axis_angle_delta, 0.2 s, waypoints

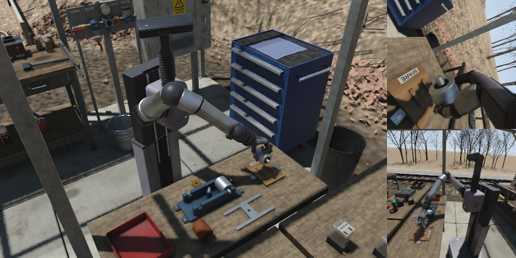R 533 88 970, 33 5 -94, 24 96 13, 49, tips 15 7 105, 20 69 105, 5 68 105, -9 35 49. Base. Camera 1052 -826 1870, -58 56 -59, 72 69 -4

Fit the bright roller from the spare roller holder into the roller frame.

position: -1.9 -6.8 1.7; rotation: 0.94 -0.32 -0.13 1.9; gripper: 3.5; thumb: -0.1 4.3 -1.4; index: -0.2 -2.1 -0.4; middle: 0.0 -2.1 -0.7; ring: 0.0 0.0 0.0
base: 0.0 0.0 0.0
